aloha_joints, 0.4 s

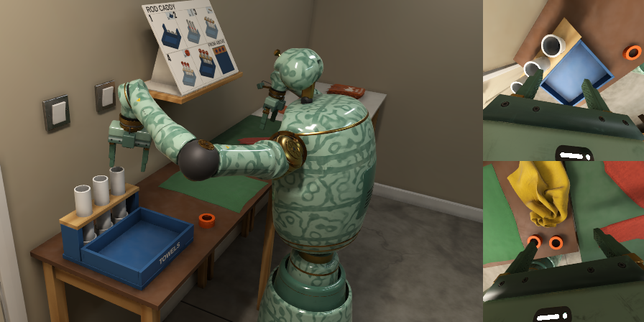R joints 42 72 -2 141 -150 151 172, 358 -338 175, 19 1 -98, 1 -100 -1, 110. L joints 148 72 -118 102 142 -118 7, 479 423 249, 15 0 -99, -86 -49 -13, 76. Torso joints 242. Base. Camera -264 1322 805, 37 -83 -42, -90 -43 7
[2.591, 1.253, -2.055, 1.773, 2.482, -2.058, 0.116, 0.69, 0.726, 1.251, -0.032, 2.464, -2.617, 2.632, 3.006, 1.00, 0.242, 0.000, 0.000, 0.000]

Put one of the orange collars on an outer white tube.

[2.568, 1.284, -2.047, 1.990, 2.344, -1.947, 0.724, 0.66, 0.730, 1.252, -0.034, 2.464, -2.616, 2.633, 3.006, 1.00, 0.242, 0.000, 0.000, 0.000]
